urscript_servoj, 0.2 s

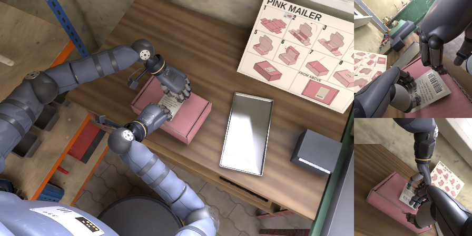R joints 31 5 -64 109 -16 -100 65, 469 40 117, 22 -2 -98, 97 -9 22, 19, tips 15 30 124, 21 64 126, 4 63 125, -13 64 122, -28 66 109. L joints 63 20 -72 64 94 -64 -58, 584 28 88, 1 0 -100, 0 100 0, 25, tips 17 -26 123, 21 -67 124, 4 -67 124, -12 -70 122, -28 -73 109. Torso joints 767. Base. Camera 219 -228 981, 31 22 -93, 46 -89 -6
servoj([0.5352, 0.0953, -1.1229, 1.9070, -0.2854, -1.7394, 1.1365]) # right
rq_move(205) # right
set_thumb([0.015, 0.030, 0.124]) # right
set_index([0.021, 0.064, 0.126]) # right
set_middle([0.004, 0.063, 0.125]) # right
set_ring([-0.013, 0.064, 0.122]) # right
set_little([-0.028, 0.066, 0.109]) # right
servoj([1.1066, 0.3460, -1.2547, 1.1100, 1.6473, -1.1114, -1.0078]) # left
rq_move(188) # left
set_thumb([0.017, -0.026, 0.123]) # left
set_index([0.021, -0.067, 0.124]) # left
set_middle([0.004, -0.067, 0.124]) # left
set_ring([-0.012, -0.070, 0.122]) # left
set_little([-0.028, -0.073, 0.109]) # left
set_torso([0.767])
set_base([0.000, 0.000, 0.0000])

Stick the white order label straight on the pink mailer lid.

servoj([0.5397, 0.0929, -1.1164, 1.8948, -0.2768, -1.7334, 1.1331]) # right
rq_move(204) # right
set_thumb([0.015, 0.029, 0.125]) # right
set_index([0.021, 0.064, 0.125]) # right
set_little([-0.028, 0.067, 0.109]) # right
servoj([1.0814, 0.3319, -1.2576, 1.0668, 1.6543, -1.1036, -1.0503]) # left
set_thumb([0.015, -0.027, 0.123]) # left
set_index([0.021, -0.068, 0.125]) # left
set_middle([0.004, -0.069, 0.125]) # left
set_torso([0.766])
set_base([0.000, 0.000, -0.0001])
